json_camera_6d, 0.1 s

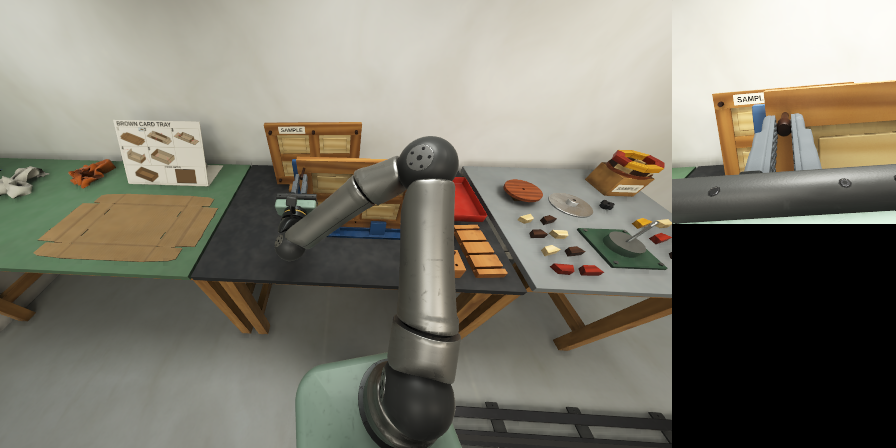R -106 -137 683, 5 -86 51, 100 3 -4, 13. Base. Head -9 47. Camera 705, 0 -68 -73
{"arm": {"position": [-0.106, -0.137, 0.683], "rotation": [-0.016, -0.508, -0.861, 0.999, 0.032, -0.037], "gripper": 0.013}, "base": [0.000, 0.000, 0.000], "head": [-0.159, 0.819]}

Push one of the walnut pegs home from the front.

{"arm": {"position": [-0.104, -0.151, 0.697], "rotation": [-0.016, -0.508, -0.861, 0.999, 0.033, -0.038], "gripper": 0.000}, "base": [0.000, 0.000, 0.000], "head": [-0.159, 0.819]}
